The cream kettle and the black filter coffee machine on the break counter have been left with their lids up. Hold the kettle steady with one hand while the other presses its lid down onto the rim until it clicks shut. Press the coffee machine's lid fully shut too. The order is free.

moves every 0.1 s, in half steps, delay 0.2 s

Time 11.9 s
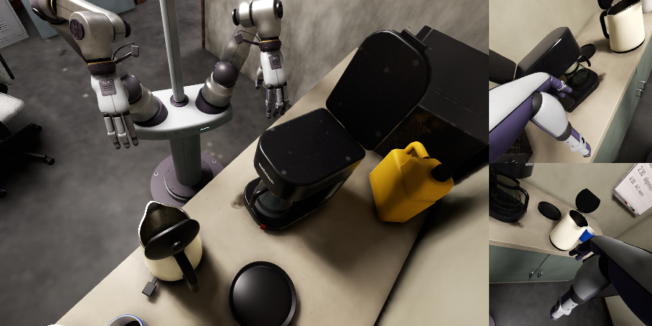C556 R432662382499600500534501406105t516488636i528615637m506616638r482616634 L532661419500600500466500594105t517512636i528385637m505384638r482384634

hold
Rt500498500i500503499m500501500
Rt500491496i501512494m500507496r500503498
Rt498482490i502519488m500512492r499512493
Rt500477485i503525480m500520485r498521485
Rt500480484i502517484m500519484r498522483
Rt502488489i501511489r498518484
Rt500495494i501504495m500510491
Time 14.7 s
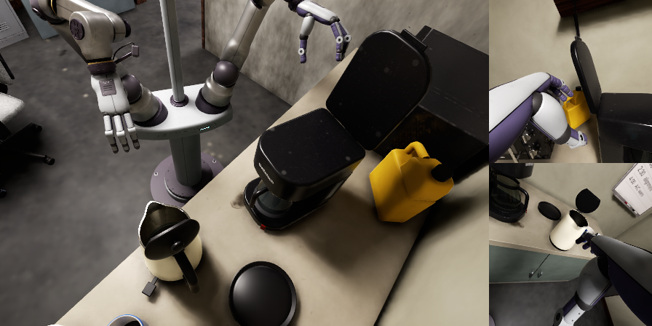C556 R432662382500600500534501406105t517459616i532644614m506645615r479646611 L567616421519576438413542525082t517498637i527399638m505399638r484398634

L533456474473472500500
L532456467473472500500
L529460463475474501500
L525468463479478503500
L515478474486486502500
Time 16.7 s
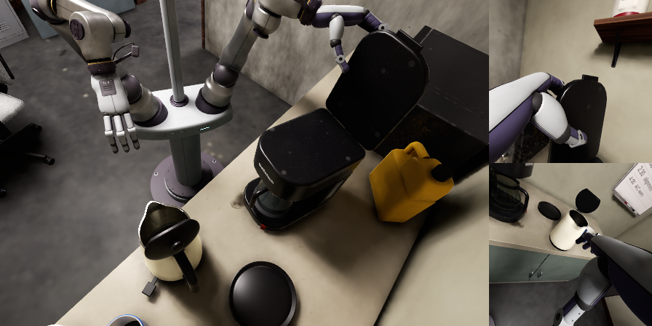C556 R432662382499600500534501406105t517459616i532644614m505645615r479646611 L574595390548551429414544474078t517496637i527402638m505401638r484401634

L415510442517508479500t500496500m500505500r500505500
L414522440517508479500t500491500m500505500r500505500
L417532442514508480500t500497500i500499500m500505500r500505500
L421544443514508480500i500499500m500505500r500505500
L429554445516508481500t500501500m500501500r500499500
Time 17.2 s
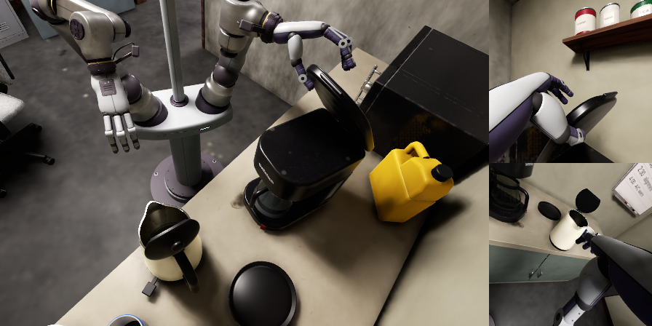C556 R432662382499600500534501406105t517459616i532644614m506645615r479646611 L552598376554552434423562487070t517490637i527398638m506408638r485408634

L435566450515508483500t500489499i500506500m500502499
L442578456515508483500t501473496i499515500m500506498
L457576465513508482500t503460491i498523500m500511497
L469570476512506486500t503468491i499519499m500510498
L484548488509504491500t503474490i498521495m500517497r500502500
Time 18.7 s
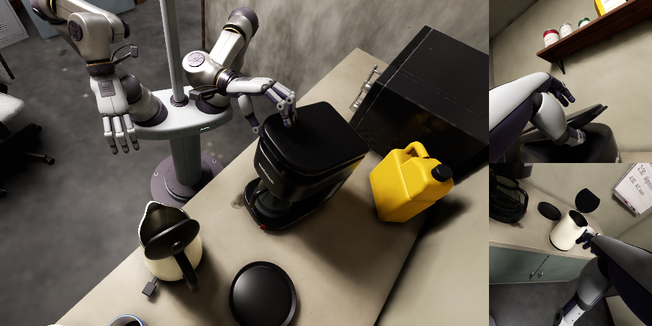C556 R432663381502600501534501406105t517459616i532644614m505645615r479646611 L530624360560551438439579506060t516493637i525416638m506415638r485415634

R484514401510506467500 L478532500t500492500
R484514396510506465500 L481526502t500493500
R489516395510506465500 L482524500t500496500
R493518396509508464500 L486522502t500499500
R500520400510508462500 L491522500
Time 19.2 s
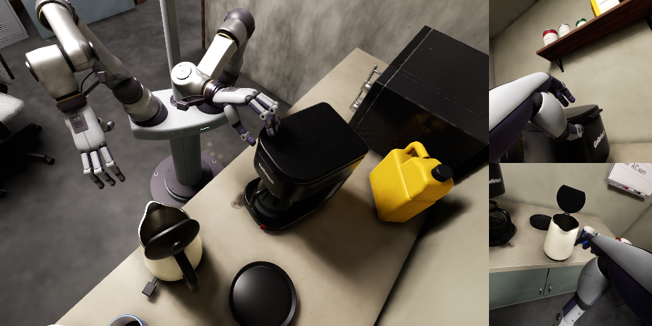C556 R429666357530595510530501404105t517459616i532644614m506645615r479646611 L523633360560550438440580506049t517481637i525416638m506415638r485415634

R504518406509506464500 L496514500
R508520406510506465500 L498510499
R512522412510506462500 L500508500
R519524416510506462500 L502508501
R523524422510506462500 L502510501r500502500
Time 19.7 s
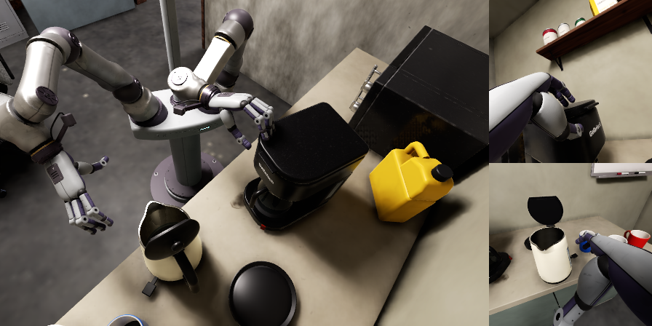C556 R431672328563576516523501403105t517459616i532644614m505645615r479646611 L521637360560550438440580506049t517481637i525416638m506415638r485414634

R529524432510506462500 L503510499
R532524440510506462500 L503512499r500504500
R539526448509504464500 L504514500r500506499
R544526459509504464500 L504518500m500502500
R546524469510504467500 L505518498m500503499r501509499
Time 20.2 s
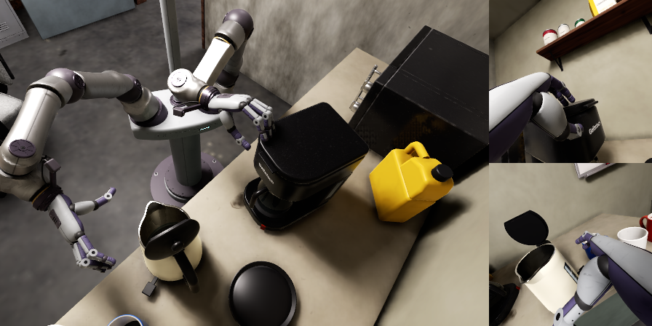C556 R440677310585549518520502402105t517459616i532644614m505645615r479646611 L520638361561550438441580506049t517481637i525416638m505414638r485410634

R538518481509504473500 Lr501511499
R528514489505504480500 Lr501512499
R513506495 Lm500505499r501513499
Lr501514499
R500500500500500500500 Lm500506499r501515499
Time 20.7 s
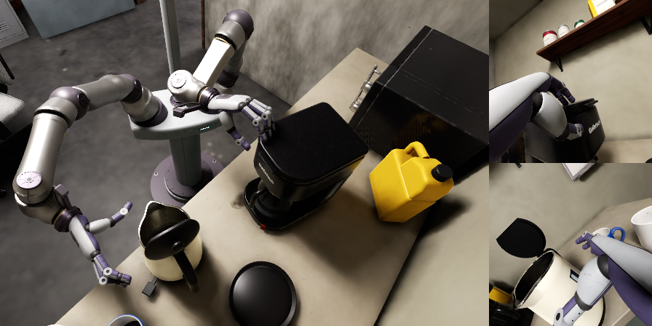C556 R448681305594528518517504402105t517459616i532644614m505645615r479646611 L520639361561549438442581507050t517481637i525416638m506413638r485410634

Lr501516498
R509504500 L505510498m500506499r501517498
R530512502 L501494498r502518498
R552522503t500503501i499496504m500496504r501496505 L494480490500504504500m500506499
R562526506t500503502i499495505m500495505r501495505 L485470468502516501500m500502499r501515497
R564526507t500504503m500495505r501495505 L483466445504526495500t500496500i499505500m500504500r500502499
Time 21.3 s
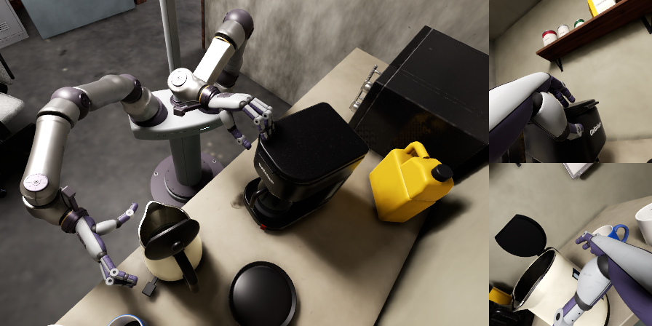C556 R453683306594528518517504402105t517459616i532644614m505645615r479646611 L521637361561550438441580507047t517481637i525416638m505419637r485417634

R558520509t500505504i499496504m500495504r501494505 L483470429505532494500t500495500i499506500m500504501r499492501
R546514507i499496504m500495504r501495505 L479478421505534494500t500494500i499506500r499490502
R525508503t499500499i499495504m500495504r501495504 L473488413506534492500t500494500i499506500m500504501
Ri499495504m500496504r501495504 L472496408506536492500t500494500i499506500m500505500
Ri499495504m500496504r501495504 L470504407506536492500t500494500i499506500m500506500r500499500
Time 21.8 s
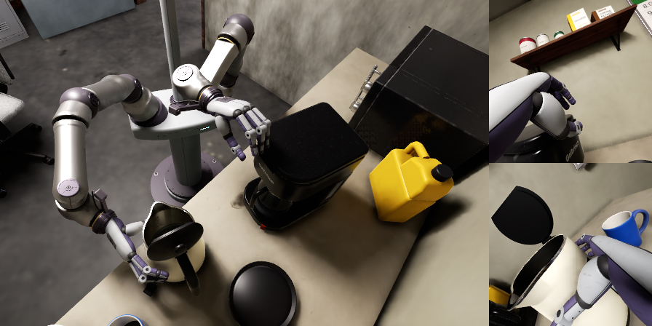C556 R467688307594529518517504402105t517464619i531636622m506636623r480636620 L514630341544552427450582528035t517475637i525423638m506424638r485418634

Ri500496504m500496504r500496504 L469514405506534492500t499494500i499506500m500506500
Ri500496504m500495504r500496504 L466522405504534491500t499495500i499506500m500506500
Ri499496504m500495504r501495504 L468530411504534493500t500495500i499507500m500506500
Ri499494504m500495504r501494504 L469538413506534492500t500495500i499507500m500506500
Ri499494504m500495503r501494504 L470544416506532492500t500494500i499507500m500506500
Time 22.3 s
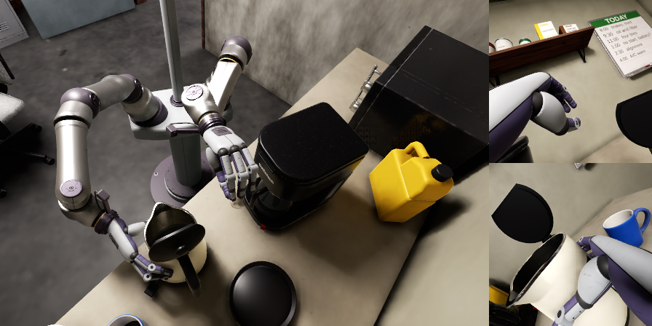C556 R467688307594529518517504402105t516463618i530629629m505629630r481629626 L505634316524554419468583546017t516467637i524433638m506434638r485417634

Ri499493504m500494504r501494503 L470550421504532493500t500494500i499507500m500506500
Rt501501501i500498501m500498500r500498501 L472552430504530493500t500494500i499507500m500506500
Rt501511508i500491502m500495500r500497501 L480546446503524495500t500494499m500505499
Rt501523514i499484504m500491501r500495501 L486532464502518496500t500494499
Rt500524514i499482505m500490502 L491518482t501495500m500501500
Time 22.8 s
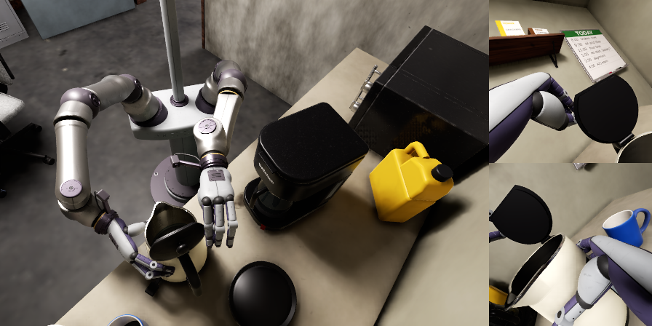C556 R467688307594529517517504402105t516463619i529623632m505625632r481625629 L497646297506558418487581556000t516458637i523443639m505443638r485417634

Rt500523510i499479506m500486503r500494502 Lt502494498i500505498m500502499r500501500
Rt499520508i499477507m500484504r500495502 Lt503485495i499510496m500505498r500502500
Rt499523508i499475507m500483504r500495502 Lt502494498i500505498m500503499r500501500
Rt498525508i499474507m500482504r500495502 Lt502498499i500502499m500501500r500501500
Ri499474506r500495502
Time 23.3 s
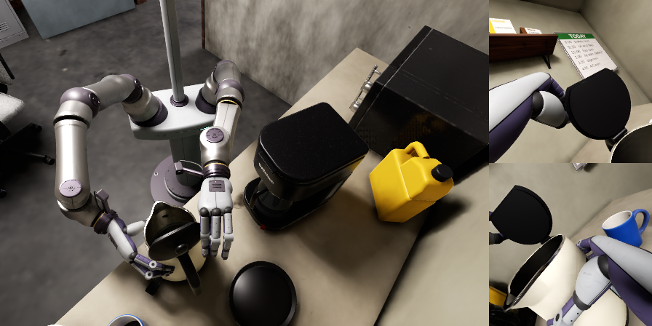C556 R467688307594528517516504401105t518474629i529619634m506621634r482621630 L496648295503558419490581557000t515454636i523445638m506444638r485419634

Rt497527508i499473506m500483503r500495502
Rt496528508i499473506r500494502 Lr500501500
Ri499472505m500483502r500494502 L495502497
Ri499472505m500482502r500493502 L488490505504498500500
Rt496528507i499472505r500493502 L487474514506496501500
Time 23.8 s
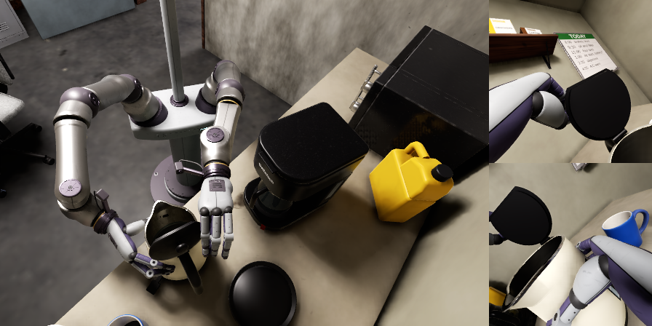C556 R467688307594528517516504401105t517474629i529618636m506619636r482619632 L496648295503558419490581558000t515455636i523444638m505444638r486420634

Ri499473505r500493502 L479470521508496502500r500501500
Rt496527507i499473505r500493502 L470478530514496503500
R500502500i499473505r500492502 L454484540517496502500
Rt497526507i499473505r500492502 L444496546519494503500
Ri499472505r500492502 L439510548521494503500
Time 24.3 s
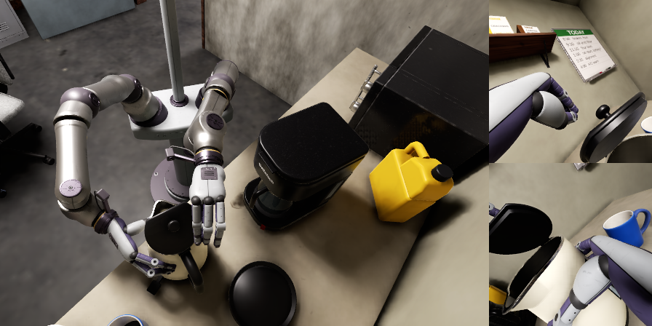C556 R467688307594529517517504402105t516473629i529618636m506619636r482619632 L490643301503565424488576564000t515455636i523444638m506444638r486420634

Rt497525507i499472505r500492502 L437522547521496503500
Ri499472505r500492502 L445534540521496503500r500501500
Ri500472505r499491502 L457536528516496503500
Ri500472505r499491503 L463536520514498503500
Ri500472505r499491503 L478534514511498501500
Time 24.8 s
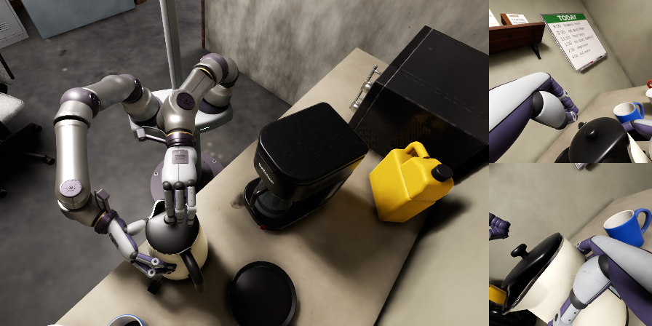C556 R467688307594529518517504402105t516473629i529617636m506619636r482619632 L475649312504577437482563576000t515455636i523444638m505444638r486421634

Rt497525507i500472505r499491503 L486530506506498501500
Ri500472505r499490503 L495530502
Ri500472505r499489503 L496536498t503485494i499512495m500506497r500503499
Ri500472505m500482502r499489503 L499542497t505473486i498521490m500511494r500505499
Rt498524507i500472505r499488503 L498548495t505470482i498525487m500514492r500506499
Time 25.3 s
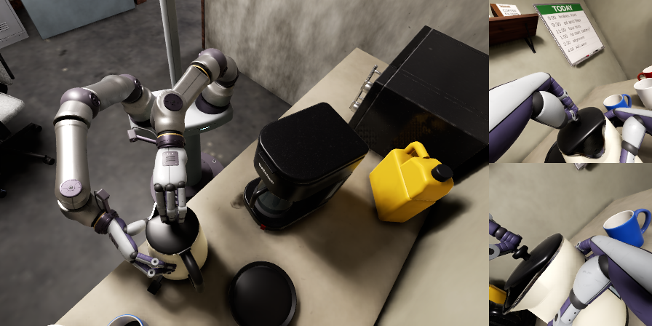C556 R468688307594529518517503402105t516473629i529617636m506619636r482619633 L471655316504580441480559578000t516449634i523442639m505443639r486422634

Ri500472505r499488503 Lt505475486i498527488m500514493
Ri500472505r499488503 L500542491t504480490i498524490m500514494
Ri500472505r499488503 Lt504485493i498521491m500512495r500501500
Ri500472505r499488503 Lt504489495i498519492m500511495
R501502498500500500500i500472505r499488503 Lt503494498i499517494m500509496
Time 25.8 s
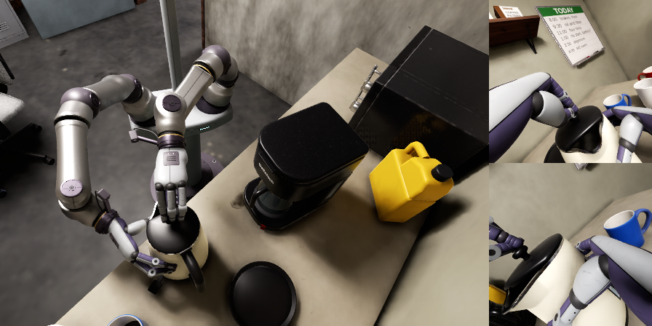C556 R468688307594529517517503402105t516473629i529617636m506618637r482618633 L471656316504579439481560577000t515445633i523441639m505441639r486428633

Ri500472505r499488503 Lt502499500i499513495m500508497r500499501
R498500499i500472505r499488503 Lt502504502i499511496m500506498
Ri500472505r499488503
Ri500471505r499487503
Rt499518506i501483504m500489501r499492502 L495534491
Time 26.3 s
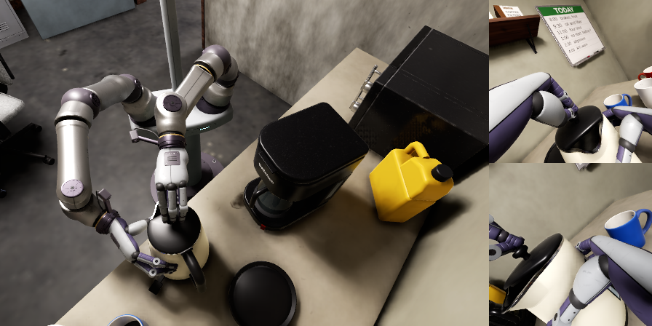C556 R468688307594529517517503402105t517473629i529617636m506618637r482618633 L471656316504579439480560577000t515445633i523441639m505440639r486427634

Rt500502501i500497501m500498500r500499500 L497514496504500500500
Rt500499499i500501499m500501499r500501499 L498490508502500501500t502507503i499507498m500504499r500498500
Rt500499499i500501499m500501499r500501499 L501458525498500499500t501526507i501486503m500483503r499485503
Rt499498499i500501499m500502499r500502499 L505432540t500545505i504459503m500456503r497470503
Rt499498498i500502499m500502499r500502499 L506420552t502554501i505445499m500446499r497463500
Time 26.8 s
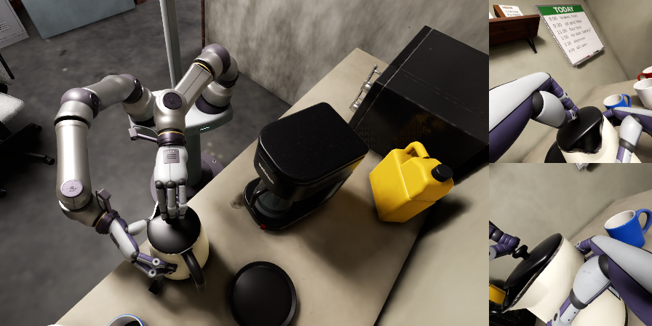C556 R468688307594529517517503402105t518471628i529619635m506620636r482619632 L471654318504580440480559578000t515451635i523443639m506442639r486426634

R492498498t505495495i501509495m500509494r499509494 L504432551t501542496
R470494497503500499500t501493492i502514490m500511491r499509493 L504448542i502479495m500481495r499485497
R445488498t498491489i502514489m500517486r498517486 L502466528m500493498
R426484501500500500500t497493491i502516485m500514487r498517485 Lr500497499
R416482508t498496495i502512488m500511490 Lm500499500
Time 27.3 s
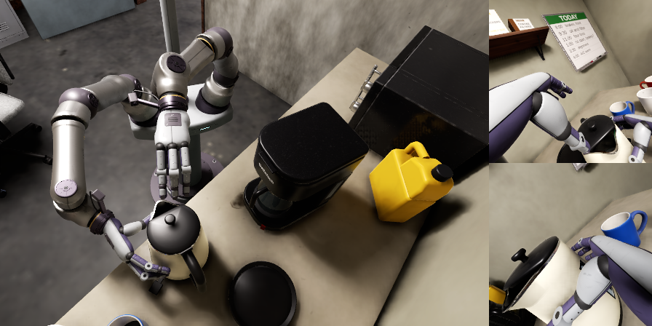C556 R463687307594528518517504402105t519464621i530630628m505630629r481629626 L472637329504579439480560577105t517510636i528387638m505386638r483386634

R412486512499500502500m500507493r499508493 L498500499
R420486514
R435490510
R457494506
hold
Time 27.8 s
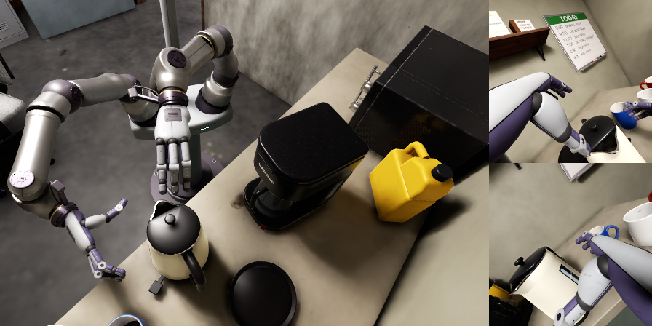C556 R442683309594529517517503401105t516459615i532644614m505645615r479646611 L472636330504579439480560577105t517512636i528385637m506384638r482384634

R496498500
hold
R500500500
hold
hold
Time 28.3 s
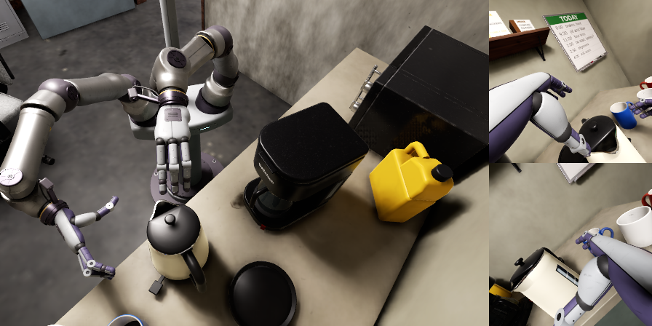C556 R438682310594529517517504402105t516459615i532644614m505645615r479646611 L472636330504579439480560577105t517512636i528385637m506384638r482384634

hold
hold
hold
hold
hold
